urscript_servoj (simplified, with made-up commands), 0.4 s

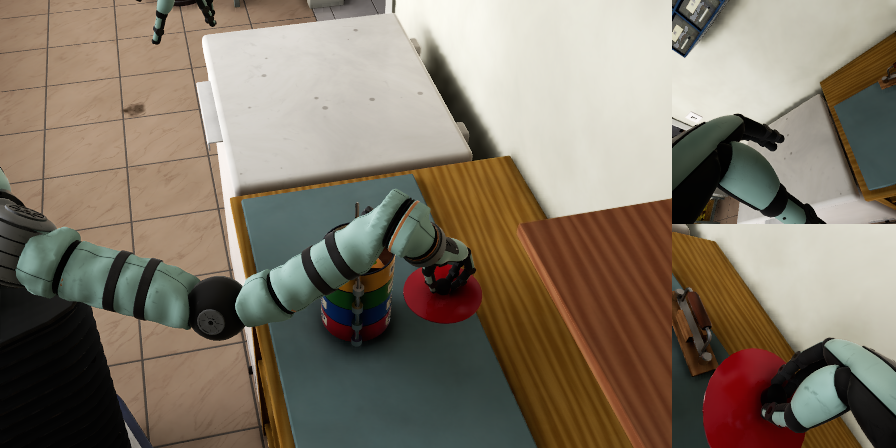R joints 58 57 17 56 71 -108 22, 588 -585 193, -2 1 -100, 98 -19 -2, 16, tips 13 25 105, 19 55 105, 3 54 103. L joints 147 35 -89 79 137 -103 106, 459 -67 427, 0 0 -100, -100 0 0, 81, tips 13 10 103, 18 -89 104, 3 -90 105. Torso joints 228. Base. Camera -45 -1180 1141, 42 58 -69, 81 -59 0
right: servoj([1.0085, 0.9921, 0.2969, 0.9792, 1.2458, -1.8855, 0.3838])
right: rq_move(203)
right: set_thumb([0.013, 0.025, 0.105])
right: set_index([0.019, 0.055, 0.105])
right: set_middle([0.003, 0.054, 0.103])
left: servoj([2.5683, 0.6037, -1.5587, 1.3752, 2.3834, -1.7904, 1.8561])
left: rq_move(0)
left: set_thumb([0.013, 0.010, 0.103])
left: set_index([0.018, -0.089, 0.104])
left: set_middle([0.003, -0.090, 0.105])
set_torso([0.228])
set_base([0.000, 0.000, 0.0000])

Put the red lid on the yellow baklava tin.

right: servoj([1.0065, 0.9546, 0.2823, 1.3302, 1.4579, -2.2944, 0.8768])
right: rq_move(250)
right: set_thumb([0.013, 0.037, 0.101])
right: set_index([0.019, 0.049, 0.103])
right: set_middle([0.003, 0.049, 0.100])
set_base([0.000, 0.000, 0.0001])
